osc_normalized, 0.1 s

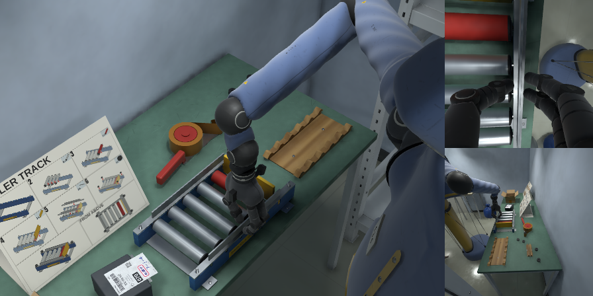R 425 -440 88, -6 4 -100, -85 53 7, 16, tips 0 -20 176, 15 18 178, -15 19 178. Base. Camera 281 602 1460, 14 -68 -72, -98 -20 1

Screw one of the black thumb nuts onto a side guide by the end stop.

[0.006, 0.001, 0.037, 0.000, 0.000, 0.000, 0.77, 0.000, 0.000, 0.000, 0.000, 0.006, 0.002, 0.000, 0.000, 0.000, 0.000, 0.000, 0.000]
